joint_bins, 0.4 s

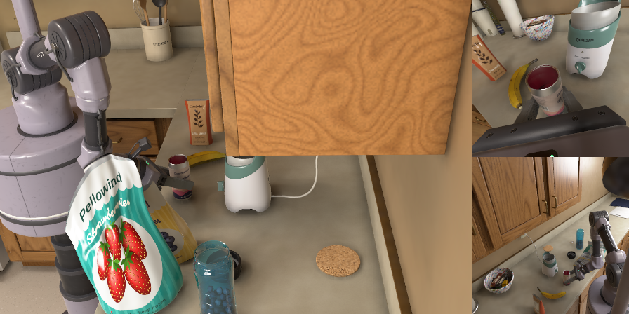R joints 42 60 136 89 69 -37, 389 -40 51, 63 52 -58, 64 -77 0, 50. Torso joints 286. Camera 690 -1199 861, -11 84 -53, 99 9 -6

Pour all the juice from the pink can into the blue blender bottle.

128 114 135 125 125 137 102 128
